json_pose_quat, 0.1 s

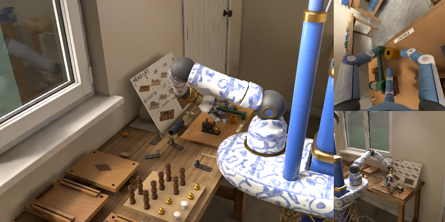R 309 -278 71, -73 -42 -53, 46 27 -85, 56, tips 0 -36 147, 31 18 147, -31 18 147. Base. Camera -153 1141 893, 43 -77 -47, -88 -46 -5
{"arm": {"position": [0.309, -0.278, 0.071], "rotation": [0.243, -0.439, -0.757, 0.417], "gripper": 0.056, "thumb": [0.000, -0.036, 0.147], "index": [0.031, 0.018, 0.147], "middle": [-0.031, 0.018, 0.147]}, "base": [0.000, 0.000, 0.000]}

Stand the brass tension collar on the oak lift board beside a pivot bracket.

{"arm": {"position": [0.305, -0.282, 0.068], "rotation": [0.244, -0.440, -0.757, 0.417], "middle": [-0.031, 0.018, 0.146]}}
